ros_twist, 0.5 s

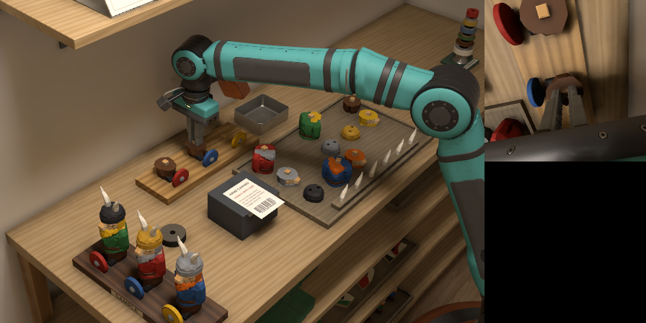R 805 334 71, 1 0 -100, 99 11 1, 11. Base. Camera -241 1190 1043, 57 -55 -61, -68 -73 3

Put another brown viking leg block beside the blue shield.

twist: {linear: {x: -0.001, y: 0.001, z: -0.010}, angular: {x: 0.00, y: 0.00, z: 0.00}}
gripper: {position: 0.000}
cmd_vel: {linear: {x: 0.000, y: 0.000}, angular: {z: 0.000}}
